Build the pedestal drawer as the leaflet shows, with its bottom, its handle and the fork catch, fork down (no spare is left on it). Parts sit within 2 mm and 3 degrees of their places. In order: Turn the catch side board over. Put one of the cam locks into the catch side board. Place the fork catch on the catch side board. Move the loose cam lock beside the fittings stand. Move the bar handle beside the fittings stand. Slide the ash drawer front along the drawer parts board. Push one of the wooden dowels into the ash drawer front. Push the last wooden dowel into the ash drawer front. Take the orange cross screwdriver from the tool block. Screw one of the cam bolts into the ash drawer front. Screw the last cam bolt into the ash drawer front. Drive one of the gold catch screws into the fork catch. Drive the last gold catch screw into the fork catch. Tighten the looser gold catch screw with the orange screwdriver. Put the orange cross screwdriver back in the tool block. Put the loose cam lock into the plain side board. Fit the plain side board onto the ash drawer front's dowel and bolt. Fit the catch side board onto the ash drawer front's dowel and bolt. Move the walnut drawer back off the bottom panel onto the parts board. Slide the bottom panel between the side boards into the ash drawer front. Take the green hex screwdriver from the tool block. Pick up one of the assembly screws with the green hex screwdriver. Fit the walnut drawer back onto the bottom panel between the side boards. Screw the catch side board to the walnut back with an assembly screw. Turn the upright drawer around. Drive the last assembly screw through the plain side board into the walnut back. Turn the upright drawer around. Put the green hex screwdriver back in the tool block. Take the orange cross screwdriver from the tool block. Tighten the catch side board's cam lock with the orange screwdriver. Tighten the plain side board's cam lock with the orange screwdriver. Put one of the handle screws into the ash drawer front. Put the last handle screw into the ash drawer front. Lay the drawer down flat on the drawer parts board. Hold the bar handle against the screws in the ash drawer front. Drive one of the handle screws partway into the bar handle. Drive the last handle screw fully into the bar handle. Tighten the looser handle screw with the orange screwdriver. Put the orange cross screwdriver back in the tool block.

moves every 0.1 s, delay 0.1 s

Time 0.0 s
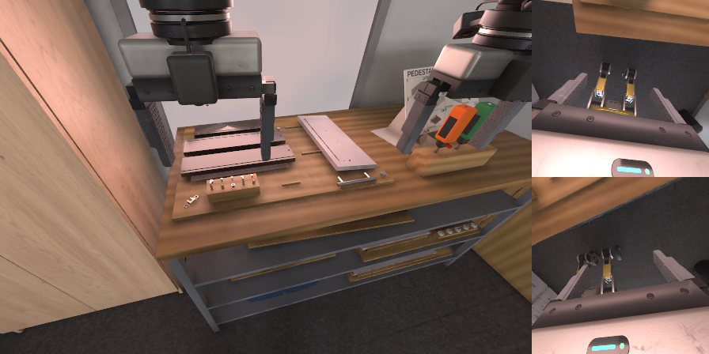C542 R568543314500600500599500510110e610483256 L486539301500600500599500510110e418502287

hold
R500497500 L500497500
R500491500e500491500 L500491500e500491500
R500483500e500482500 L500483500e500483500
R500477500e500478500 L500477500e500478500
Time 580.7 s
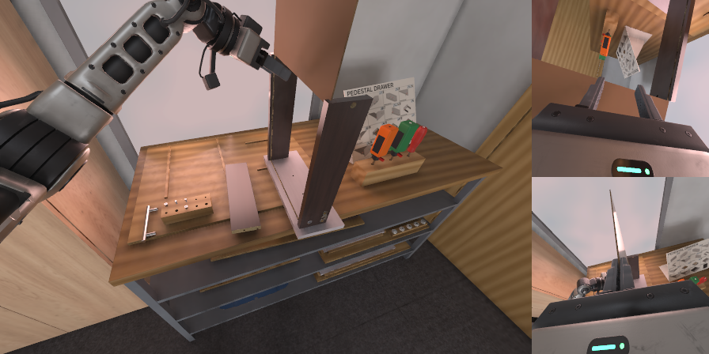C542 R527443345475542587596500527003e574484291 L510531373573554542451500587055e433534298

R501499500499501500500
R500500501
R499500502
R499500503
R499500505499500499500
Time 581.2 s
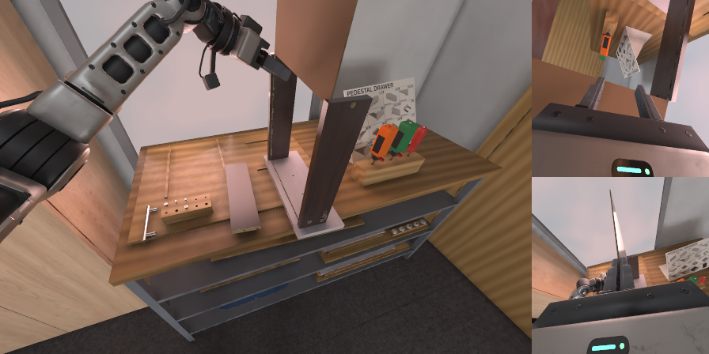C542 R527443346476542588597500526003e573484291 L510531373573554542451500587055e433534298

R498500506
hold
R500501502499500500500
hold
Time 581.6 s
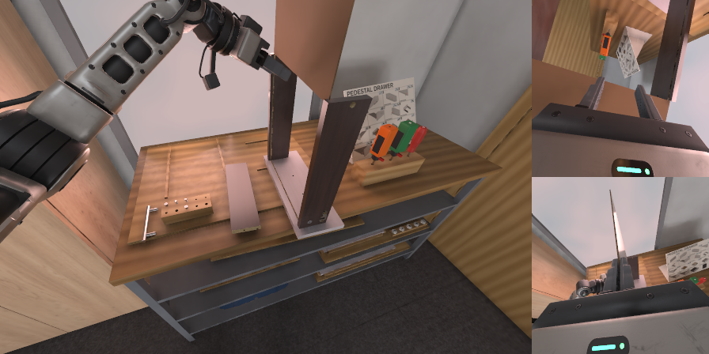C542 R527443347476542587596500526003e572484291 L510531373573554542451500587055e433534298

hold
R499500500
R499497500
R500493500
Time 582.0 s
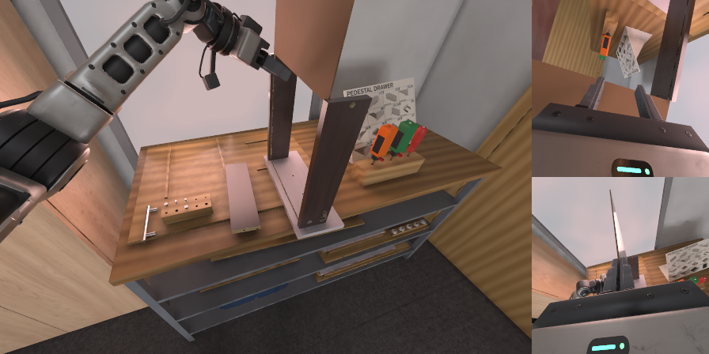C542 R527443347476543587597500526003e571483291 L510531373573554542451500587055e433534298

R500490500
R499487498
R499485496
R498486495503500501500
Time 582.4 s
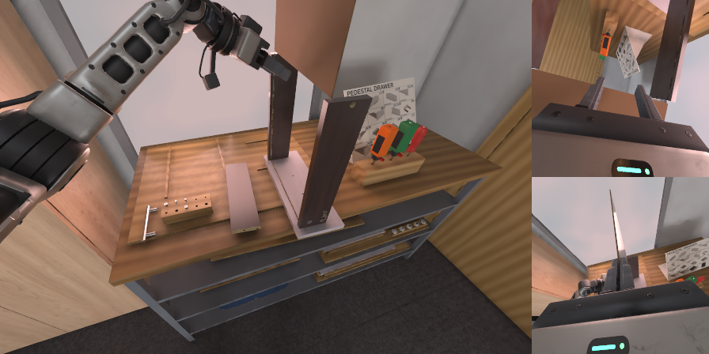C542 R527439347476545586596500526003e569480288 L510531373573554542451500587055e433534298

R498488495504500501500
R499491497504500501500
R499493498
hold
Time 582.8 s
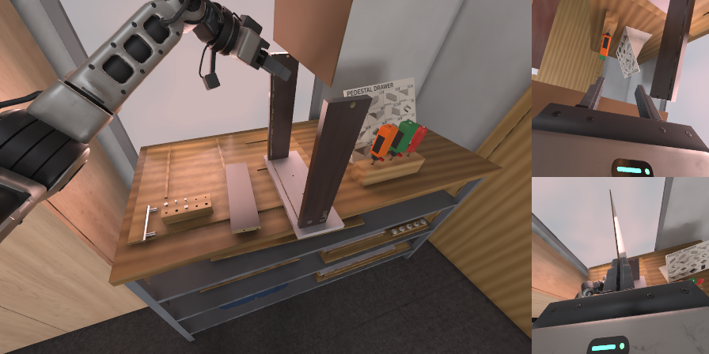C542 R526435345476542588596500526003e567477286 L510531373573554542451500587055e433534298

R499498499
hold
hold
R500504500502499501500
R501509500503499501500e514509508
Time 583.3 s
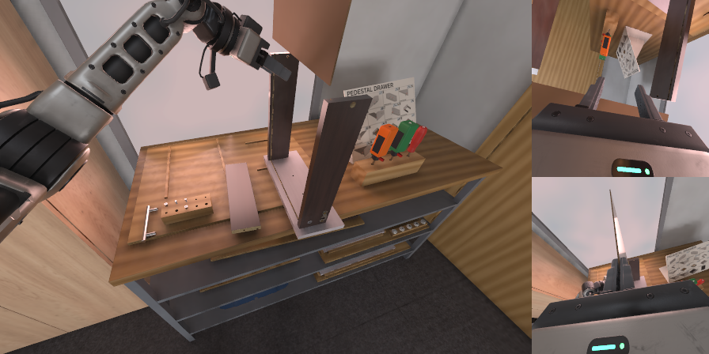C542 R526435345476542588596500526003e566477286 L510531373573554542451500587055e433534298

R502512501e515510507
R501513500e511510507
R500511499e509509507
R500508498
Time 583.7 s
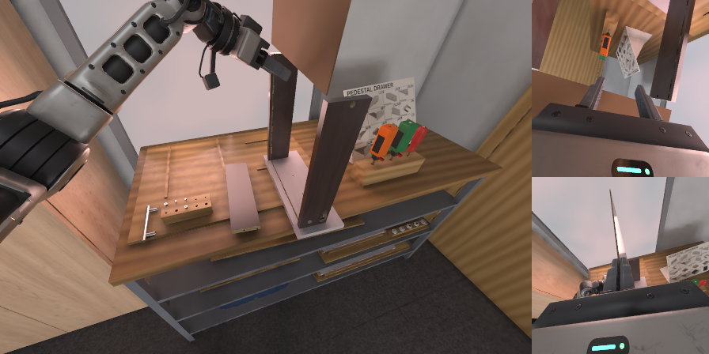C542 R526440345475541588596500527003e572482289 L510531373573554542451500587055e433534298

R501504497
R501501497
R502499498
R503499499
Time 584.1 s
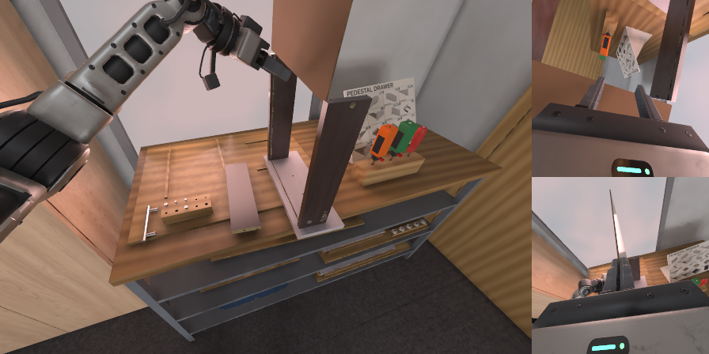C542 R526443345475540588596500527003e574484290 L510531373573554542451500587055e433534298

R504499499
R504499499
R504499499
R503499500
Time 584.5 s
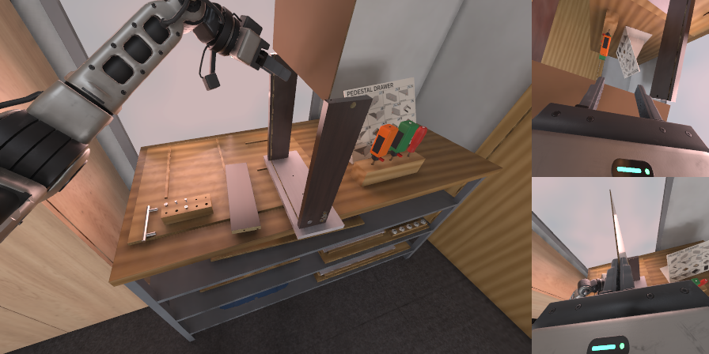C542 R528443344475540588596500527003e575484290 L510531373573554542451500587055e433535298

R501498499
hold
R498498497
R497499497
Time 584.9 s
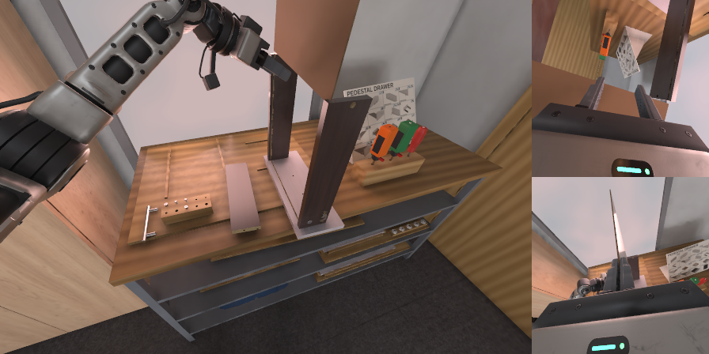C542 R528443344475541588596501527003e575484290 L510531373573554542451500587055e433534298

R497499498
R498500499
R499500500
R500501501
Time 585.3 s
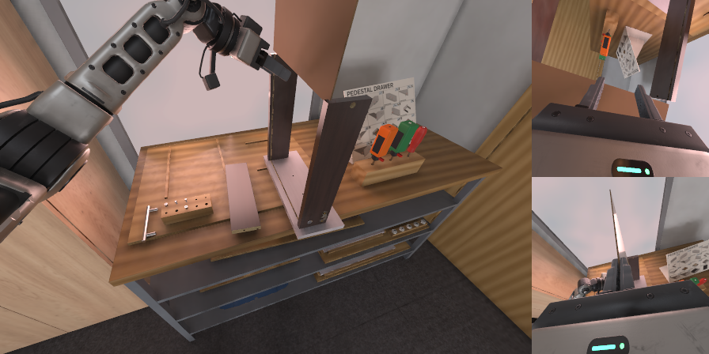C542 R527443344475540588596500527003e575484290 L510531373573554542451500587055e433534298

R501501502500500501500
hold
hold
R500499500
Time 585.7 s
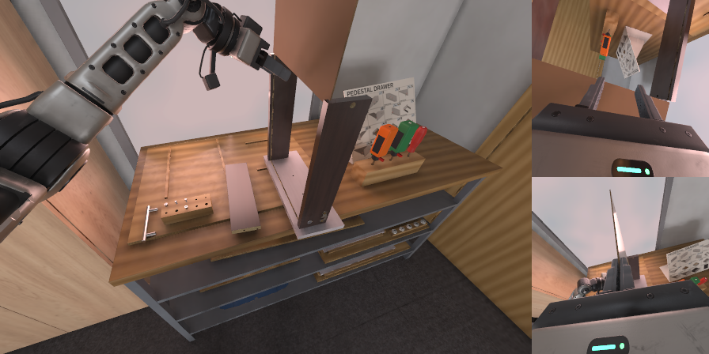C542 R528444345475541588596501527003e575485291 L510531373573554542451500587055e433534298

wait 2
R500499499
R500500499
R500501499500500500500
hold
R500501499
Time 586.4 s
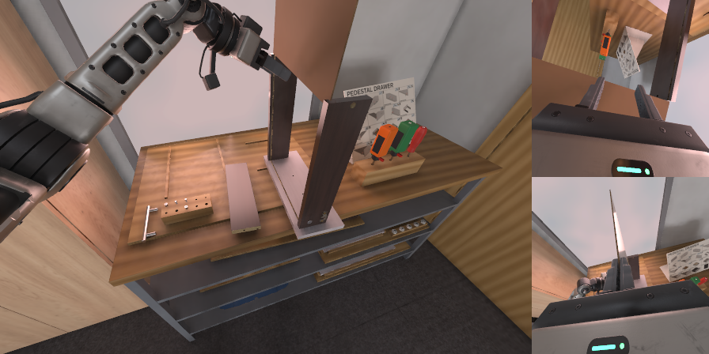C542 R528444344475541588596501527003e575485291 L510531373573554542451500587055e433534298

R501501499
hold
R500501499
R500501499
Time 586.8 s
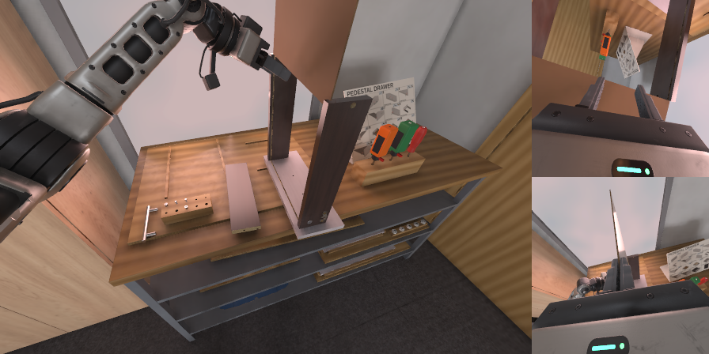C542 R528444344475541588596501527003e576485291 L510531373573554542451500587055e433535298

hold
hold
R500501500
hold
hold
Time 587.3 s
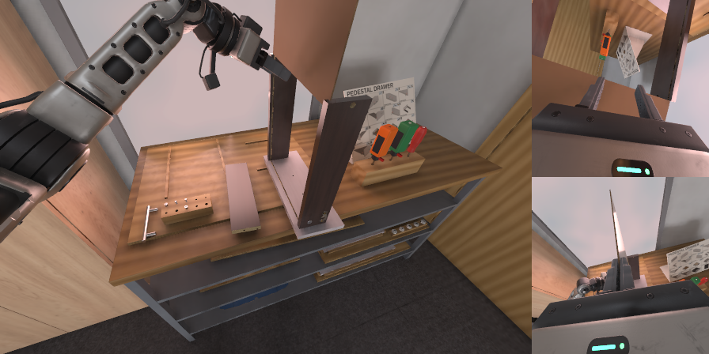C542 R528445344475541588596501527003e576486291 L510531373573554542451500587055e433535298

hold
R500501501
R500502501
hold
R500502501
hold
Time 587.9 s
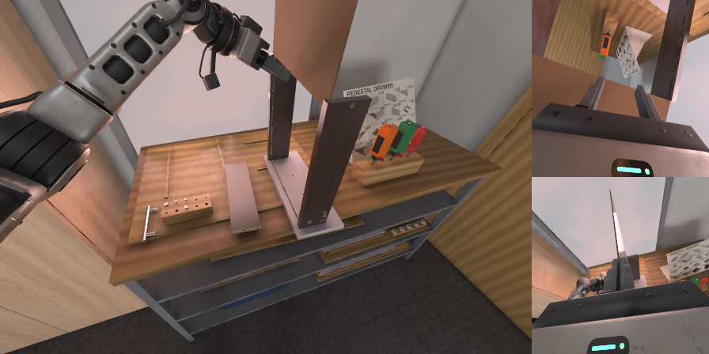C542 R528445344475540588596501527003e576486292 L510531373573554542451500587055e433535298

R500502501
hold
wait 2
R500500501
R500498501
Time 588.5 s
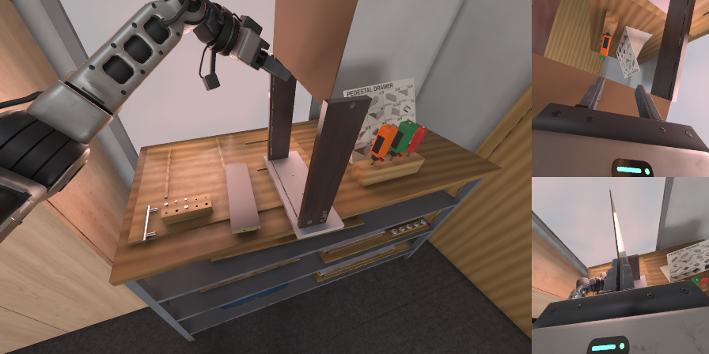C542 R528445344475540588596501527003e576486292 L510531373573554542451500587055e433535298

R500497500
R500497500
R500497499
R500497499499501500500
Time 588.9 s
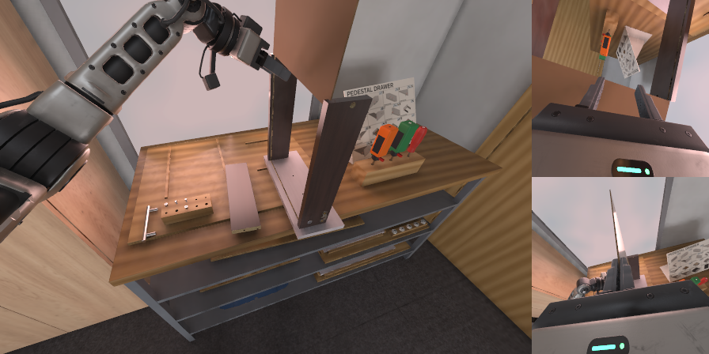C542 R528444345475541588596501527003e576485291 L510531373573554542451500587055e433535298

hold
hold
hold
R501500498500500500500
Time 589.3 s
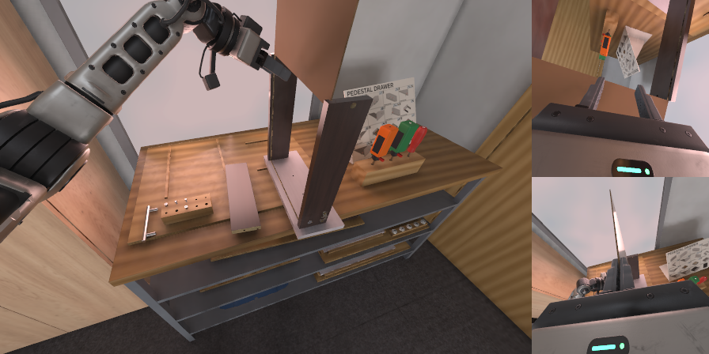C542 R528444345476542588596501526003e575485291 L510531373573554542451500587055e433534298

hold
R500502499
R499502500
R500501502
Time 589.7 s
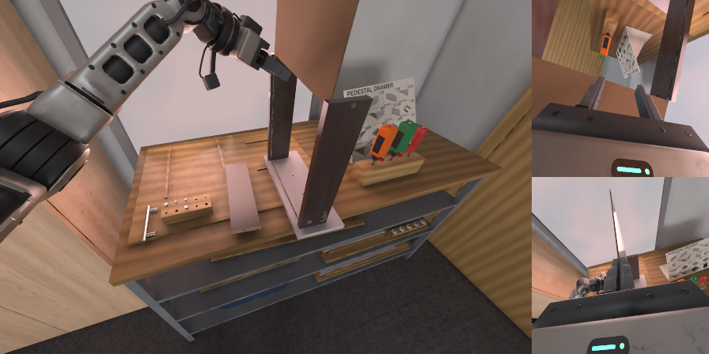C542 R528444344476541588596501526003e575485291 L510531373573554542451500587055e433534298

R499500503499499499500
R499500503
R499500502499500500500
R499500503499500500500
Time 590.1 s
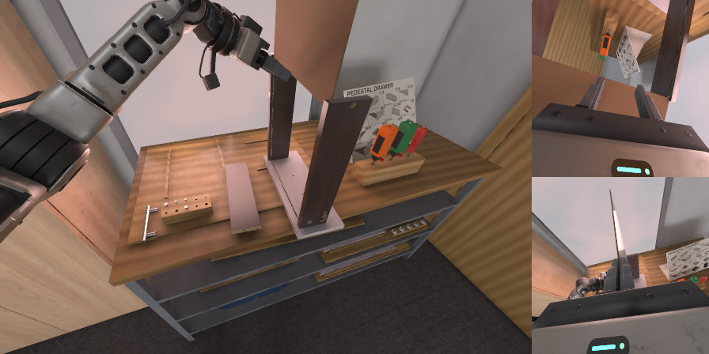C542 R527445346475543587596500527003e575485291 L510531373573554542451500587055e433534298

R499500503
R499499503499500500500
R499499503
hold
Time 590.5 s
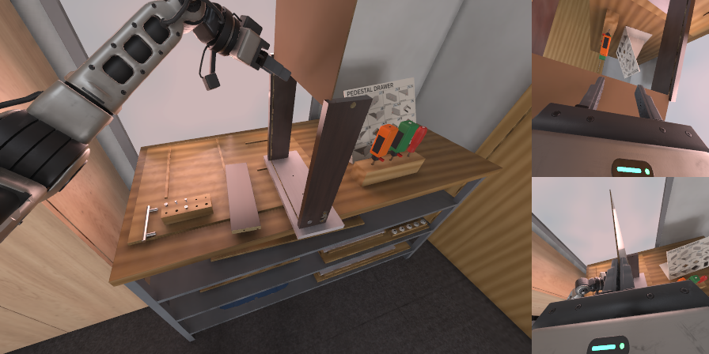C542 R527445348476544586596501527003e573485291 L510531373573554542451500587055e433534298

hold
hold
R500501499
R499503500
R499508500
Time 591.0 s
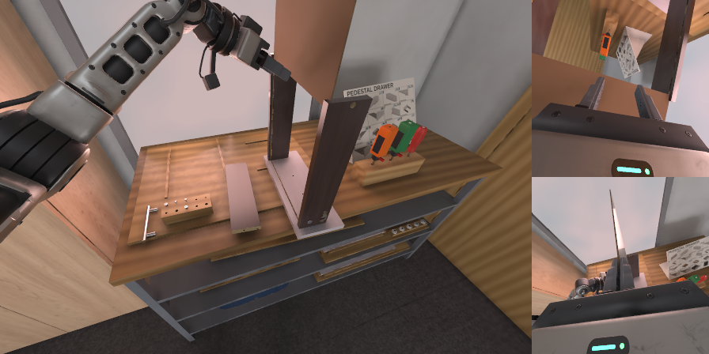C542 R527446348476545586596501527003e573485291 L510531373573554542451500587055e433534298

R499514500
R499523501
R499532502500499500500
R499538502
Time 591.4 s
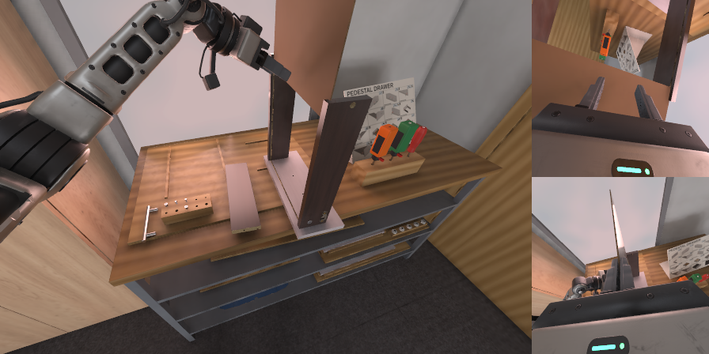C542 R526453348476545586596501527003e576490294 L510531373573554542451500587055e433535298

R499541501e519527508
R499542501
R499543501
R499543501
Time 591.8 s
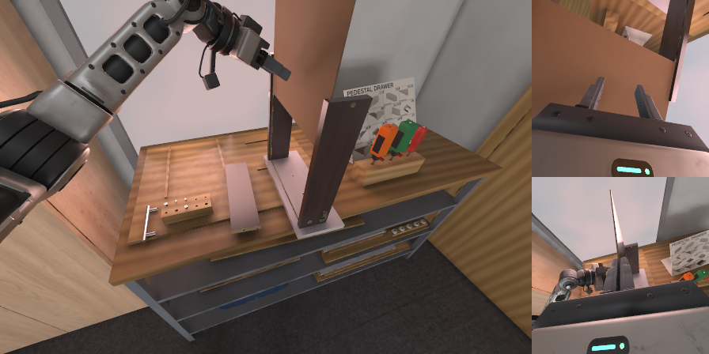C542 R526470349476545586596500527003e584502298 L510531373573554542451500587055e433534298

R499543501
R499543501
R499543501
R499543501e514525497
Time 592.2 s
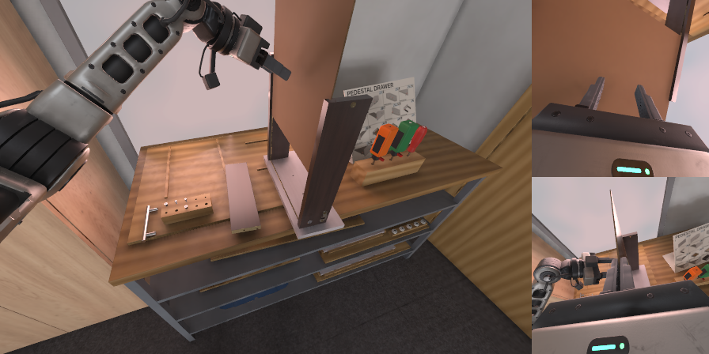C542 R526492350476545586596500527003e592519300 L510531373573554542451500587055e433534298

R499542501500500500500e514522495
R499542500
R499543500
R499543501
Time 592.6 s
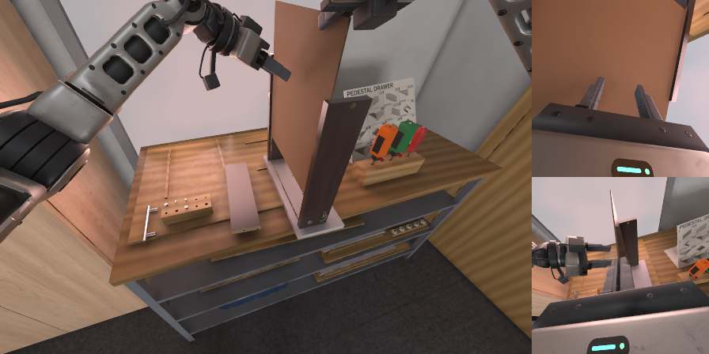C542 R525509351476544586596500527003e597527298 L510531373573554542451500587055e433535298

R499541501
R499535500
R500528499
R500518499
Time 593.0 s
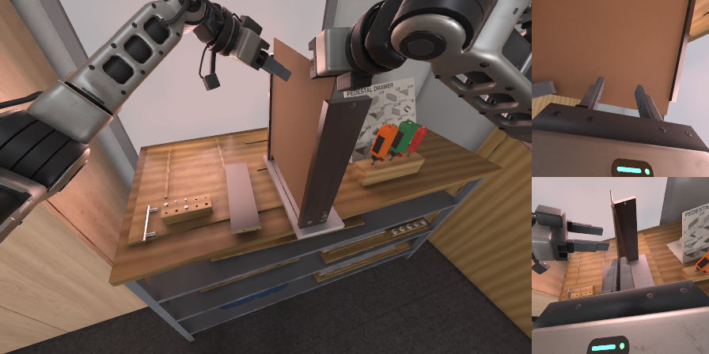C542 R525528351476545586596500527003e601537295 L510531373573554542451500587055e433535298

R500512499
R499508499
R499508499
R500507500
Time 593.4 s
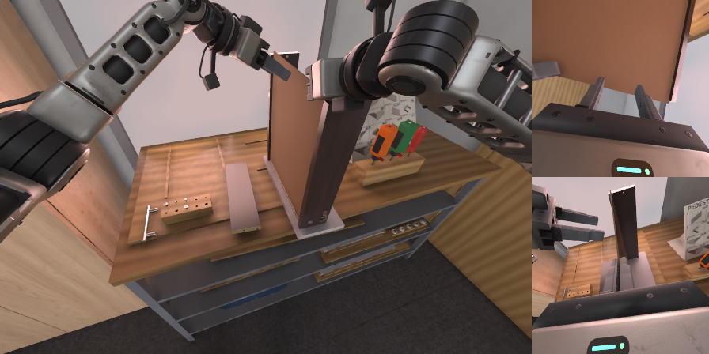C542 R525534351476544586596500527003e603541293 L510531373573554542451500587055e433535298

R500506499
R500505499
R500503499
hold
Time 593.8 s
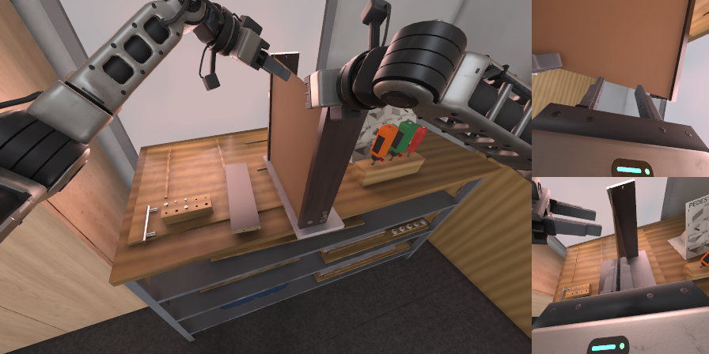C542 R525537352476544586596500527003e603543293 L510531373573554542451500587055e433535298

hold
R499501500
R499502499
R499502499
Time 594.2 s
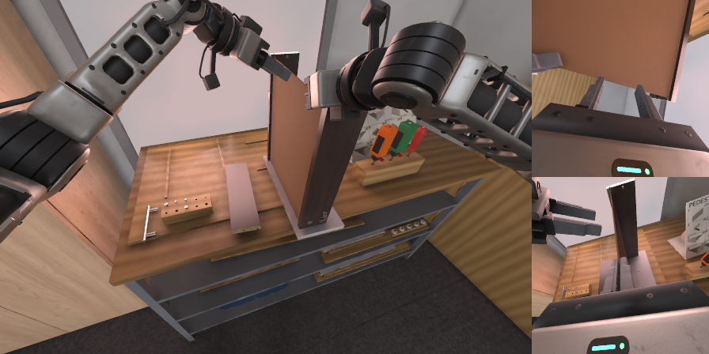C542 R525537352476544586596500527003e603543293 L510531373573554542451500587055e433535298

hold
R499502500
R500502500
R501503500
hold
